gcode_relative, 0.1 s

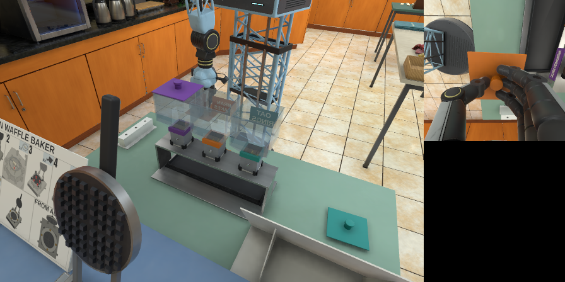R 445 119 191, 0 0 -100, 98 21 0, 21, tips 0 -20 175, 30 13 176, 0 24 179, -30 14 176. Camera 1123 800 732, -58 -54 -61, -69 72 2

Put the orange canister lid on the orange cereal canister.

G91 G1 X0.6 Y4.9 Z23.1 A0.0 B0.0 C0.0 S6.1
M100 (thumb) 0.0 -1.1 0.6
